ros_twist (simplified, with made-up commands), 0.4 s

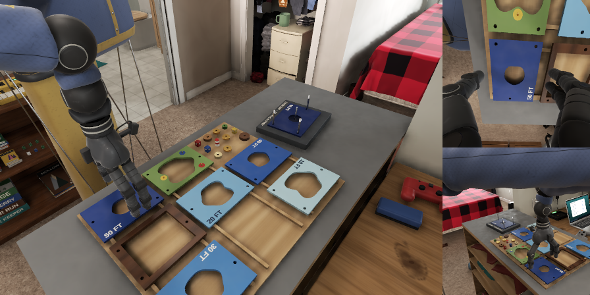R 519 -410 933, 1 0 -100, 95 -31 1, 128, tips 0 -77 177, 15 74 178, -15 74 178. Camera 953 -728 1438, -35 69 -63, 91 42 -4

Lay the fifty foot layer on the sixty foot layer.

twist: {linear: {x: -0.003, y: -0.003, z: -0.022}, angular: {x: 0.00, y: 0.00, z: 0.00}}
gripper: {position: 0.128}
thumb: {thumb_x: 0.000, thumb_y: 0.000, thumb_z: 0.000}
index: {index_x: 0.000, index_y: 0.000, index_z: 0.000}
middle: {middle_x: 0.000, middle_y: 0.000, middle_z: 0.000}
